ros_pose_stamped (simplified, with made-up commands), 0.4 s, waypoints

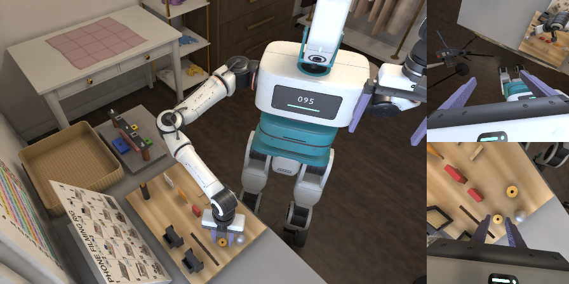R 493 -156 50, 0 0 -100, -14 99 0, 43. L 325 183 536, 0 0 -100, 0 -100 0, 128. Base. Camera 915 -40 1052, -63 -22 -75, -32 95 -1
right_pose: {position: {x: 0.4930, y: -0.1564, z: 0.0498}, orientation: {x: 0.071, y: -0.997, z: 0.002, w: 0.002}}
right_gripper: {position: 0.0430}
left_pose: {position: {x: 0.3248, y: 0.1829, z: 0.5359}, orientation: {x: 1.000, y: 0.000, z: 0.000, w: 0.001}}
left_gripper: {position: 0.1280}
base: {forward: 0.0000, left: 0.0000, turn_left: 0.000}

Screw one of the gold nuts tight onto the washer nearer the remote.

right_pose: {position: {x: 0.4931, y: -0.1566, z: 0.0341}, orientation: {x: 0.071, y: -0.997, z: 0.002, w: 0.001}}
left_pose: {position: {x: 0.3248, y: 0.1829, z: 0.5360}, orientation: {x: 1.000, y: 0.001, z: 0.000, w: 0.001}}
